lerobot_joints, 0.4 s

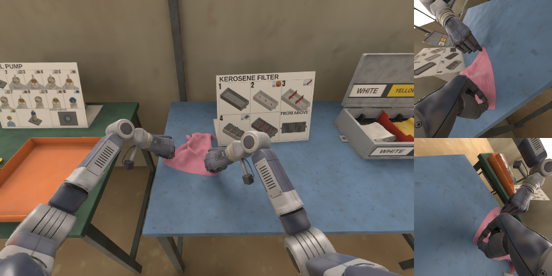R joints 10 33 -29 78 47 -81 -75, 533 -32 14, 28 0 -96, -2 100 0, 0, tips 15 42 122, 17 52 124, 6 44 71, -10 41 63, -21 39 57. L joints 36 52 -60 63 77 -69 -87, 601 162 15, 33 0 -94, -1 100 0, 0, tips 15 -43 123, 17 -54 124, 7 -44 63, -10 -41 57, -22 -41 52. Torso joints 552. Base. Head 0 45. Camera 115 1 615, 70 0 -71, 0 -100 0
{"right_j1.pos": 10.2, "right_j2.pos": 33.4, "right_j3.pos": -29.1, "right_j4.pos": 77.8, "right_j5.pos": 46.6, "right_j6.pos": -80.8, "right_j7.pos": -74.6, "right_grip.pos": 0, "right_thumb_x.pos": 15.5, "right_thumb_y.pos": 41.8, "right_thumb_z.pos": 122.4, "right_index_x.pos": 17.2, "right_index_y.pos": 51.7, "right_index_z.pos": 123.5, "right_middle_x.pos": 6.4, "right_middle_y.pos": 43.9, "right_middle_z.pos": 71.4, "right_ring_x.pos": -9.6, "right_ring_y.pos": 40.5, "right_ring_z.pos": 63.0, "right_little_x.pos": -20.9, "right_little_y.pos": 39.3, "right_little_z.pos": 56.8, "left_j1.pos": 36.3, "left_j2.pos": 52.4, "left_j3.pos": -60.2, "left_j4.pos": 62.6, "left_j5.pos": 77.1, "left_j6.pos": -68.6, "left_j7.pos": -87.0, "left_grip.pos": 0, "left_thumb_x.pos": 15.2, "left_thumb_y.pos": -42.6, "left_thumb_z.pos": 123.0, "left_index_x.pos": 16.8, "left_index_y.pos": -53.7, "left_index_z.pos": 124.1, "left_middle_x.pos": 6.6, "left_middle_y.pos": -44.5, "left_middle_z.pos": 63.4, "left_ring_x.pos": -10.2, "left_ring_y.pos": -40.6, "left_ring_z.pos": 57.2, "left_little_x.pos": -21.6, "left_little_y.pos": -41.1, "left_little_z.pos": 51.6, "t1.pos": 551.8, "forward.pos": 0.0, "left.pos": 0.0, "turn_left.pos": 0.0, "pan.pos": -0.1, "tilt.pos": 45.1}

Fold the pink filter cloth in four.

{"right_j1.pos": 13.0, "right_j2.pos": 30.1, "right_j3.pos": -28.9, "right_j4.pos": 82.8, "right_j5.pos": 46.9, "right_j6.pos": -86.5, "right_j7.pos": -72.9, "right_grip.pos": 0, "right_thumb_x.pos": 16.2, "right_thumb_y.pos": 46.3, "right_thumb_z.pos": 121.3, "right_index_x.pos": 17.7, "right_index_y.pos": 47.8, "right_index_z.pos": 122.6, "right_middle_x.pos": 6.5, "right_middle_y.pos": 44.0, "right_middle_z.pos": 66.4, "right_ring_x.pos": -9.6, "right_ring_y.pos": 40.5, "right_ring_z.pos": 59.5, "right_little_x.pos": -20.8, "right_little_y.pos": 39.4, "right_little_z.pos": 54.1, "left_j1.pos": 41.3, "left_j2.pos": 48.3, "left_j3.pos": -62.7, "left_j4.pos": 72.6, "left_j5.pos": 73.7, "left_j6.pos": -73.1, "left_j7.pos": -79.6, "left_grip.pos": 0, "left_thumb_x.pos": 15.5, "left_thumb_y.pos": -43.0, "left_thumb_z.pos": 123.0, "left_index_x.pos": 16.6, "left_index_y.pos": -53.3, "left_index_z.pos": 124.6, "left_middle_x.pos": 6.6, "left_middle_y.pos": -43.8, "left_middle_z.pos": 65.9, "left_ring_x.pos": -10.0, "left_ring_y.pos": -42.3, "left_ring_z.pos": 59.0, "left_little_x.pos": -20.8, "left_little_y.pos": -40.6, "left_little_z.pos": 53.3, "t1.pos": 551.7, "forward.pos": 0.0, "left.pos": -0.2, "turn_left.pos": 0.0, "pan.pos": -0.2, "tilt.pos": 45.1}
